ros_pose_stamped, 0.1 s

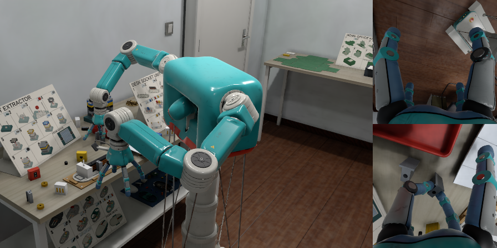R 327 -458 44, -1 -1 -100, -4 100 0, 7, tips 0 -11 123, 83 0 119, 0 9 122, -86 0 117. L 438 224 218, 0 0 -100, 0 -100 0, 126, tips 0 73 123, 73 0 123, 0 -73 123, -73 0 123. Base. Camera 741 1259 912, -41 -81 -41, -90 44 4
right_pose: {position: {x: 0.3269, y: -0.4578, z: 0.0440}, orientation: {x: 0.018, y: -1.000, z: 0.002, w: 0.006}}
right_gripper: {position: 0.0067}
right_thumb: {thumb_x: 0.0000, thumb_y: -0.0112, thumb_z: 0.1226}
right_index: {index_x: 0.0828, index_y: 0.0000, index_z: 0.1187}
right_middle: {middle_x: 0.0000, middle_y: 0.0090, middle_z: 0.1225}
right_ring: {ring_x: -0.0860, ring_y: 0.0000, ring_z: 0.1169}
left_pose: {position: {x: 0.4383, y: 0.2238, z: 0.2181}, orientation: {x: 1.000, y: 0.000, z: 0.000, w: 0.000}}
left_gripper: {position: 0.1261}
left_thumb: {thumb_x: 0.0000, thumb_y: 0.0727, thumb_z: 0.1231}
left_index: {index_x: 0.0728, index_y: 0.0000, index_z: 0.1231}
left_middle: {middle_x: 0.0000, middle_y: -0.0728, middle_z: 0.1231}
left_ring: {ring_x: -0.0728, ring_y: 0.0000, ring_z: 0.1231}
base: {forward: 0.0000, left: 0.0000, turn_left: 0.000}

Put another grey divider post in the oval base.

right_pose: {position: {x: 0.3282, y: -0.4564, z: 0.0622}, orientation: {x: 0.011, y: -1.000, z: 0.002, w: 0.007}}
right_gripper: {position: 0.0000}
right_thumb: {thumb_x: 0.0000, thumb_y: 0.0001, thumb_z: 0.1166}
right_index: {index_x: 0.0810, index_y: 0.0000, index_z: 0.1196}
right_middle: {middle_x: 0.0000, middle_y: -0.0061, middle_z: 0.1129}
right_ring: {ring_x: -0.0858, ring_y: 0.0000, ring_z: 0.1171}
base: {forward: 0.0000, left: 0.0000, turn_left: -0.001}
